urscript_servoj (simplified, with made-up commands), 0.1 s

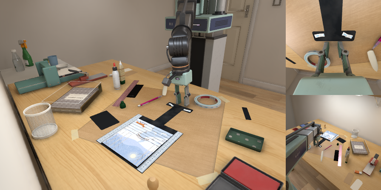R joints -34 74 126 134 6 -74 -154, 610 410 18, -5 9 -100, 12 -99 -9, 26. Torso joints 702. Camera 1151 822 382, -56 -70 -44, -76 64 -5
servoj([-0.6002, 1.2921, 0.126, 0.134, 0.1013, -1.2840, -2.6959])
rq_move(186)
set_torso([0.702])

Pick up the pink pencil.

servoj([-0.5774, 1.2844, 0.115, 0.123, 0.1728, -1.1849, -2.7752])
